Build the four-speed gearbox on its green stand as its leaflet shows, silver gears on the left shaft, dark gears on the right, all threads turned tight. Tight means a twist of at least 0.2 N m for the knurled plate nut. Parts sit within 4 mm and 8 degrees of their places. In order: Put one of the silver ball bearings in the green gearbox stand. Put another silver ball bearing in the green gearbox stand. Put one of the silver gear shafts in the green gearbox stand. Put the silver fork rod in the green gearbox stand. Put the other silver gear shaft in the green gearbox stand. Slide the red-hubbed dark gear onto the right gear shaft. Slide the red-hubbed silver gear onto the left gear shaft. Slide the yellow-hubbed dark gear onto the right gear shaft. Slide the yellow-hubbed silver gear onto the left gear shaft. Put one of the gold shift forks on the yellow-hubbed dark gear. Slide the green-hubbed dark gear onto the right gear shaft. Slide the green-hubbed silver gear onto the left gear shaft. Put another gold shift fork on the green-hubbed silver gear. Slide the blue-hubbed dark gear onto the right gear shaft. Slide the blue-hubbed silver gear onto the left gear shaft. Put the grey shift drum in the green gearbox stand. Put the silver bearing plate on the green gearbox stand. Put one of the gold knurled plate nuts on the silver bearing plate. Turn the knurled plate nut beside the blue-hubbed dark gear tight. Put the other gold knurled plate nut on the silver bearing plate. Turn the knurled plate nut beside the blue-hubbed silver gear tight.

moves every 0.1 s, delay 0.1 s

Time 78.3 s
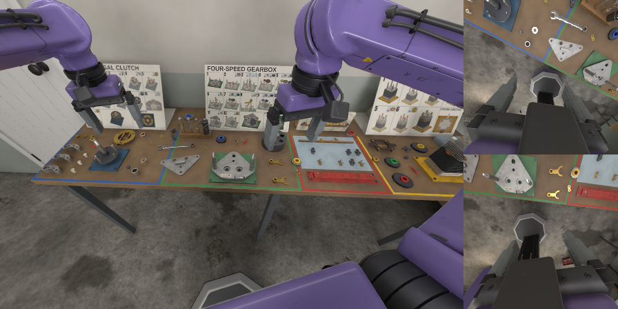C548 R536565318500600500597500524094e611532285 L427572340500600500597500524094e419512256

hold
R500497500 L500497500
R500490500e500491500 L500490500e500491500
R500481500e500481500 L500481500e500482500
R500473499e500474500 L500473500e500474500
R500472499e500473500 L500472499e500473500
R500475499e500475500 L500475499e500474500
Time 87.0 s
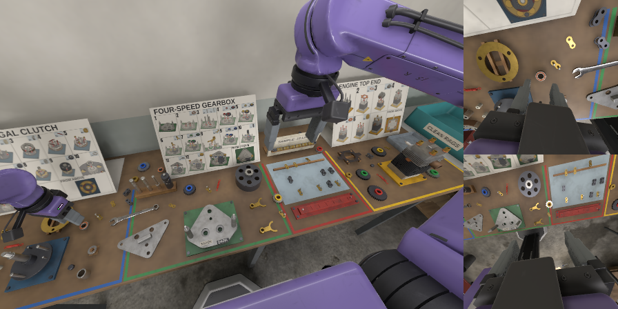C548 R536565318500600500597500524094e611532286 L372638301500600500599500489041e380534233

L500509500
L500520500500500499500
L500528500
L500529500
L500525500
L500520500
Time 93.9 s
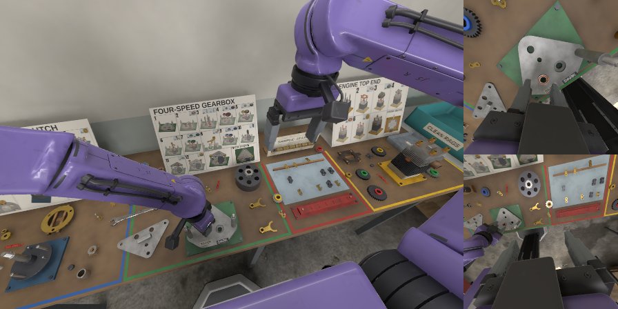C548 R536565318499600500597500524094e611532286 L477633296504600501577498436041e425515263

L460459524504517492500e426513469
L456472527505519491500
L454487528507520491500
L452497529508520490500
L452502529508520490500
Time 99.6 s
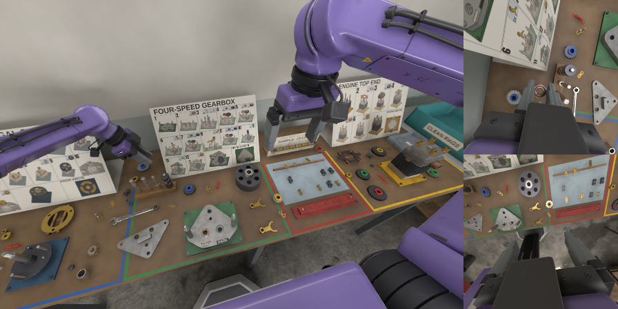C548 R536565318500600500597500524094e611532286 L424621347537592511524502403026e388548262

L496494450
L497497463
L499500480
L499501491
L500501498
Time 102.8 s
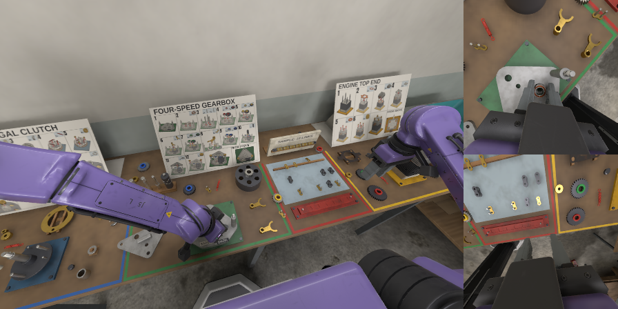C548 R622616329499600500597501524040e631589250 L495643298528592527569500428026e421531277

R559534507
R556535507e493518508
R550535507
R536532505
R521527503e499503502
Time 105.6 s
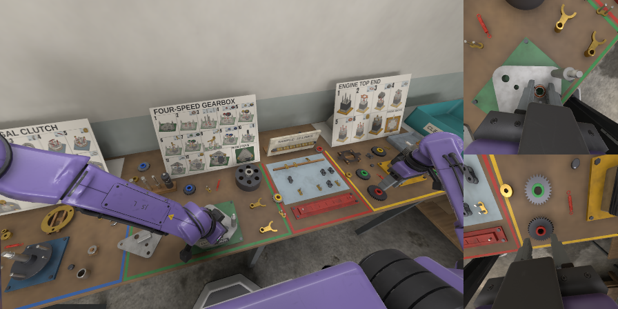C548 R651638332500600500597500524040e629596253 L495646298528592527570500428026e421534278

R500519501
R500526501
R500526501e496509500 L500498500
R500523501e496509500 L500489500
R499519500e496508500 L497477502
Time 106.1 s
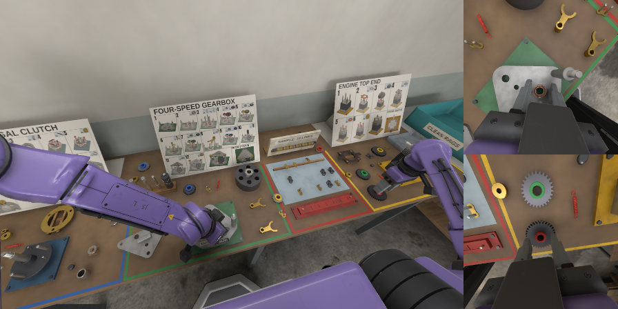C548 R651648333500600500597500524040e628599252 L495645298528592527570500428036e421533278

R500512500e498505500 L485466508498500502500
L471461515497500504500e478469466
L456466523495500505500e462485467
R499499500 L447474527494500505492e450503474
L440482530492501506500e451514479
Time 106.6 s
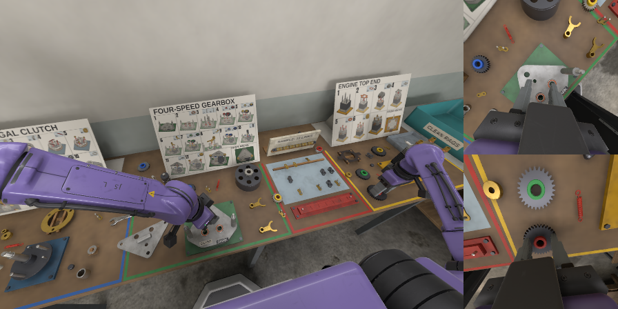C548 R651651333500600500597500524040e627600253 L481630305523594523570501428028e410524266

L437485531492501507500e457517482
L437486530492500508500e466516484
L438486530493500508500e474514487
L438487530493500508500e481512490
L437487531493500508500
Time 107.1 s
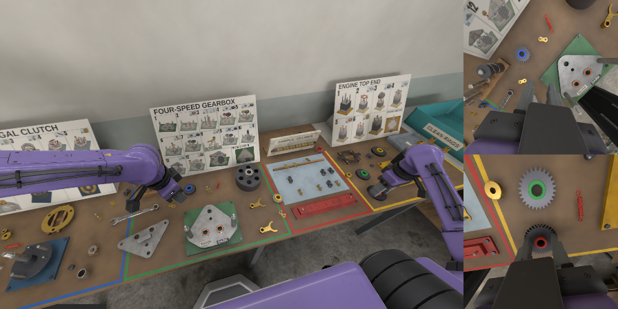C548 R651651333500600500597500524040e627600253 L455624318514598513569500428028e395531259

L436487532493500508500
L437486532493500508500
L439487530493500508500
L443491527493500507500e501509509
L457502520495500505500
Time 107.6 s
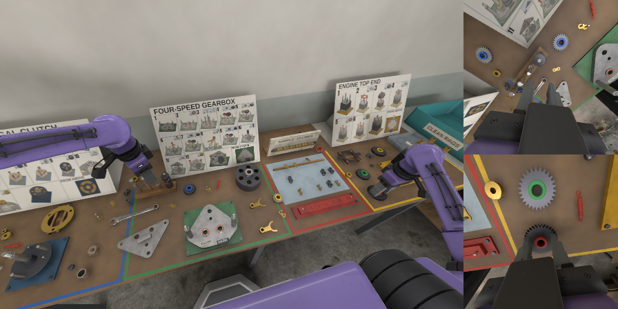C548 R651651333500600500597500524040e627600252 L429618332503600502569499427028e393534259

L474512512497500503500
L488513506
L496508502
hold
hold
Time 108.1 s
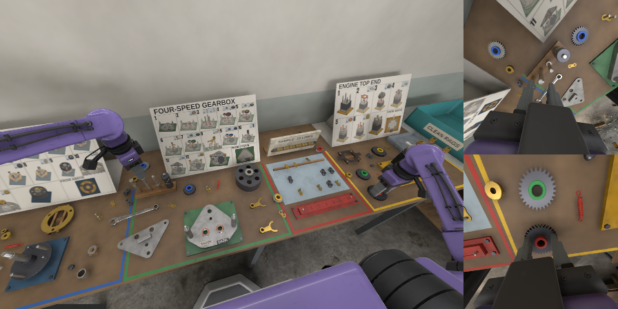C548 R652651333500600500597500524040e627600252 L422621335501600499569499427028e394537262

hold
R499499500500501500460 L499508499
L499516499500499501500
R500500500 L499523499
R500500500 L499522499
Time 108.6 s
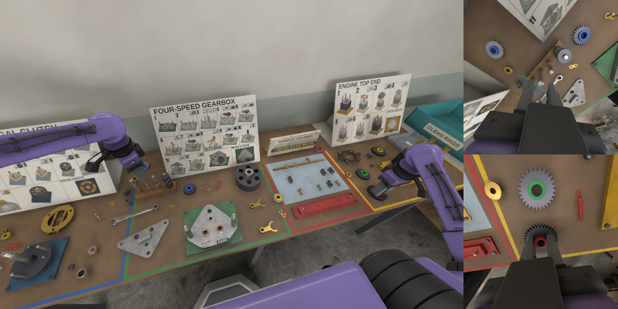C548 R651651333500600500597500524025e627600252 L422624335500600499569500428028e394538262

L499520499501500500500
R500498500 L499517499
R500490500
R500480500 L500505500
R500473500 L500501500
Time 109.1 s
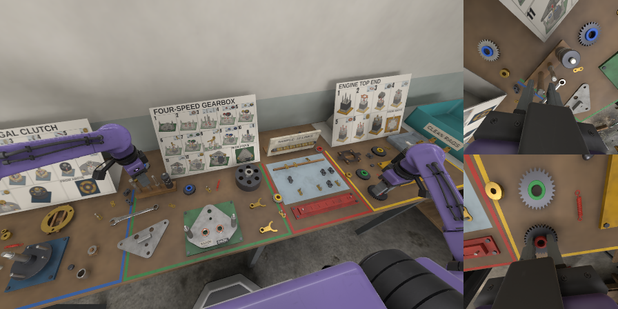C548 R651648333500600500597500523025e628599252 L422632335500600500569500428028e393540264

R499473500e503493502
R500481500
hold
hold
hold
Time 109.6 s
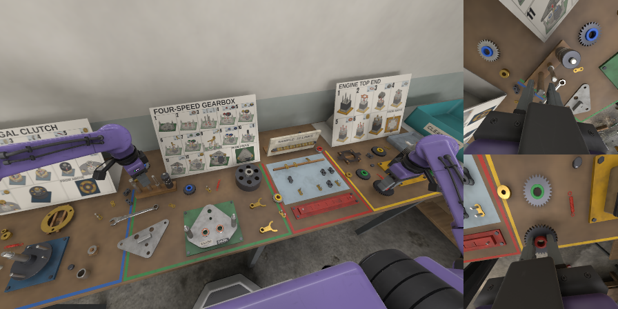C548 R652641333500600500597500523025e629597253 L422632335500600500569500428028e394540264

hold
L499500499500500500471
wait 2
L500500500
L500498500
L500490500e499498498
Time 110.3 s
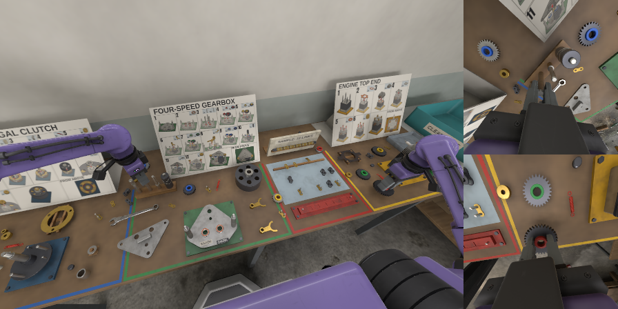C548 R652641333500600500597500523025e628597253 L422632335500600500569500428014e394540264

L500478499e498493494
L501465494e497486487
L503456486e496480481
L507456472e493477472
L512461461e491478466
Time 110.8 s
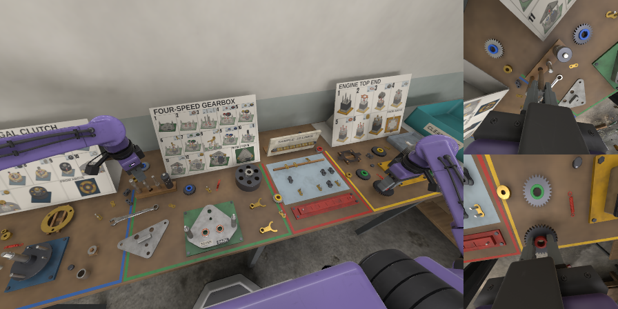C548 R652641333500600500597500523025e629597253 L422622333500600500569501428014e393536260

R499499499 L523475454e493481469
L534488455e500483479
L546497461e508484492
L554500468e516483502
L558500472e522483509
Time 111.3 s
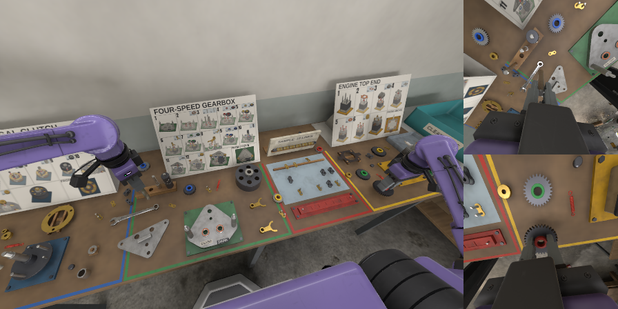C548 R651641333500600500597500523025e629597253 L433612316499600501569501428014e391528249

L559500472e526482512
L559500472e529482513
L560500472e532483515
L559503472e535485516
L558508473e538488518
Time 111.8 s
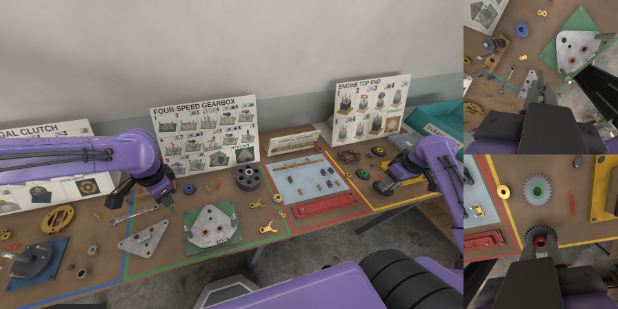C548 R651641333500600500597500523025e629597253 L461612303499600501569501428014e405518255

L552518476e538493521
L543527480e537499524
L528530486e528504522
L515527492
L505517496
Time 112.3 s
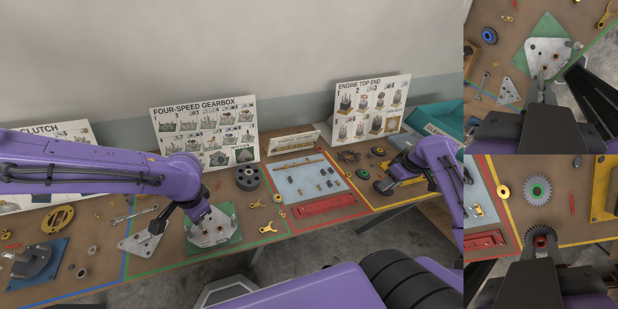C548 R651642333500600500597500523025e628597253 L480621294499600500569501428014e419518264

hold
hold
hold
hold
L500500500
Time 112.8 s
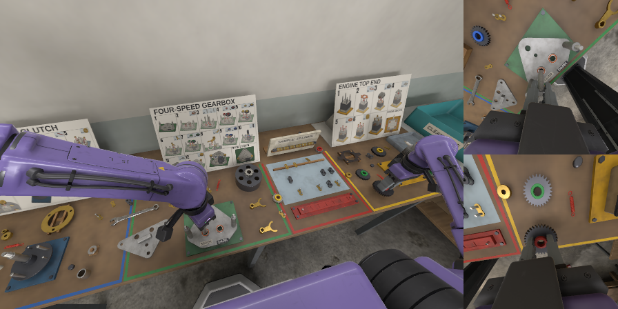C548 R651642333500600500597500523025e628597253 L481624293500600500569500428014e420518265

L500501500
L500502500
L500504500
L500505500
L500506499
L500506499
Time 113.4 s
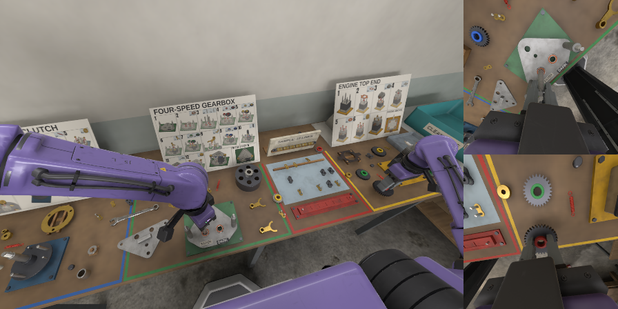C548 R651642333500600500597500523025e628597253 L481626293500600500569500428014e421519266

L500506499
L500506500
L500505500
L499505500
L499505500
